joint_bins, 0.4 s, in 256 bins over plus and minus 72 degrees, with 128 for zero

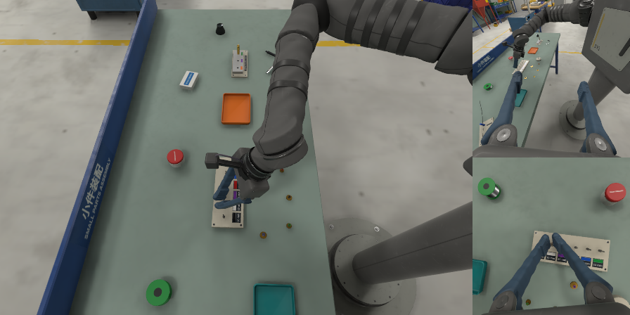R joints 71 69 -83 119 -154 86 45, 546 -369 55, 47 -13 -87, -24 -97 1, 5. L joints 45 38 -12 117 -95 115 -84, 376 115 332, -26 -87 -41, -91 37 -21, 124. Camera 610 -148 673, -22 -44 -87, -88 47 -2

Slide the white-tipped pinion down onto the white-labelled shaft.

130 128 124 128 128 126 130 0 128 128 128 128 128 128 128 255
